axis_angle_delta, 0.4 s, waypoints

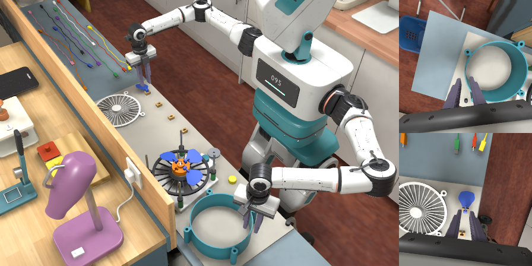R 350 -593 76, -2 5 -100, -100 1 2, 24. L 466 279 119, 0 0 -100, 47 -88 0, 26. Base. Camera 1010 739 1272, -41 -56 -72, -81 58 1

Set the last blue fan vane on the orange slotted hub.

right position: 0.0 0.1 -3.6; rotation: -0.17 -0.01 0.99 0.4
left position: 0.0 0.0 0.0; gripper: 2.6
base: 0.0 0.0 0.0
